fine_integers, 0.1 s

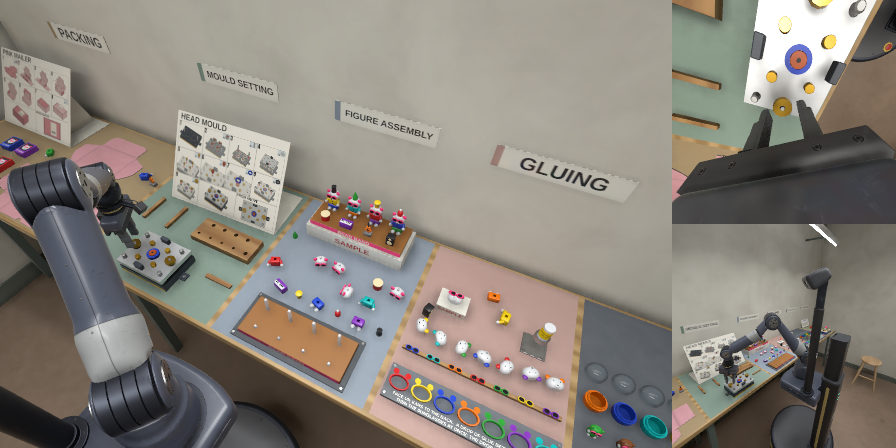R 381 429 895, 0 0 -100, -83 -55 0, 38. Base. Camera 14 -414 1736, 60 30 -74, 45 -89 0
38069,42906,89466,27645,-14811,0,3792,0,0,0

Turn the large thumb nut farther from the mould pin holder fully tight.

37290,40875,93589,27633,-14807,-4,3792,10,-16,0
